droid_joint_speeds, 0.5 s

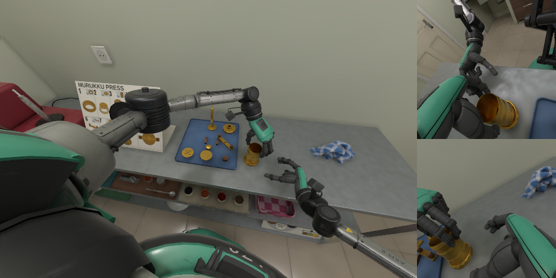R joints 34 59 -78 113 -37 -33 168, 456 -95 53, 36 79 -49, 91 -42 0, 83, tips 15 -2 125, 24 96 125, 6 96 125, -10 40 66, -21 39 60. L joints 76 18 -86 61 113 -73 -84, 495 -3 89, 1 0 -100, 48 88 0, 59, tips 13 -9 124, 24 -84 125, 6 -83 126, -10 -43 57, -22 -41 51. Torso joints 307. Base. Head 23 46. Camera 102 31 560, 59 27 -76, 39 -92 -3

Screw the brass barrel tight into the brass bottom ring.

[0.00, 0.00, 0.00, 0.00, 0.00, 0.00, 0.00, 0.13, 0.000, 0.000, 0.000, 0.000, 0.000, 0.000, 0.000, 0.000, 0.000, 0.000, 0.000, 0.000, 0.000, 0.000, 0.000, 0.18, 0.47, -0.38, 0.94, -1.00, 1.06, 2.44, 0.30, 0.002, -0.004, 0.000, 0.000, 0.000, 0.000, 0.000, 0.000, 0.000, 0.000, 0.004, 0.014, 0.002, 0.001, 0.008, -0.001, 0.000, 0.000, 0.000, 0.00, 0.00]
